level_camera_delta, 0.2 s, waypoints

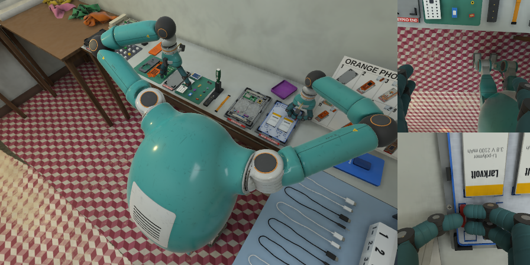R 411 820 628, 0 100 0, -81 0 59, 0, tips 0 -10 130, 12 8 131, -12 8 131. L -140 628 713, 0 100 0, 80 0 -59, 126, tips 0 75 145, 12 -74 147, -12 -74 147. Base. Camera 827, -5 82 57, 100 6 0

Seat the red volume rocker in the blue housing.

R500500500500500500499t500503498i500497498m500497499 B500500500
